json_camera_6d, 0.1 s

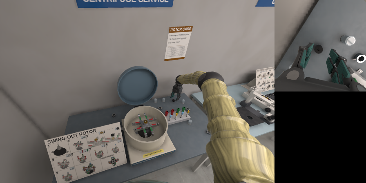R 410 66 1202, -1 78 62, 61 50 -62, 53. Base. Camera 854, 0 -79 -62
{"arm": {"position": [0.410, 0.066, 1.202], "rotation": [0.792, -0.375, 0.481, 0.610, 0.499, -0.615], "gripper": 0.053}, "base": [0.000, 0.000, 0.000]}

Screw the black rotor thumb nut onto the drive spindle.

{"arm": {"position": [0.409, 0.070, 1.207], "rotation": [0.790, -0.377, 0.484, 0.613, 0.498, -0.613], "gripper": 0.053}, "base": [0.000, 0.000, 0.000]}
